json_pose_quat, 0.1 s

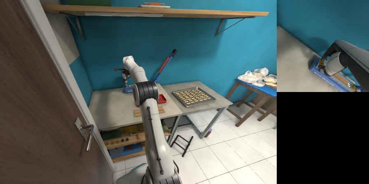R 850 -91 928, -1 1 -100, 99 -11 -1, 9, tips 21 44 176, 22 85 178, 9 64 89, -14 61 80, -31 59 72. Camera 23 121 1423, 74 -32 -59, -40 -92 0
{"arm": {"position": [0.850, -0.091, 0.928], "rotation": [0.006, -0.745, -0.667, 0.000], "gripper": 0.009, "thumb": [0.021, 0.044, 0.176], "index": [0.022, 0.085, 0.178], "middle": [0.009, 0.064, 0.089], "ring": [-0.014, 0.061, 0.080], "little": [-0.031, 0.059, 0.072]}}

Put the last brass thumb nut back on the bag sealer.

{"arm": {"position": [0.865, -0.105, 0.928], "rotation": [0.001, -0.746, -0.666, -0.003], "gripper": 0.000, "thumb": [0.023, 0.064, 0.170], "index": [0.025, 0.067, 0.172], "middle": [0.009, 0.063, 0.089], "ring": [-0.014, 0.062, 0.079], "little": [-0.030, 0.059, 0.073]}}
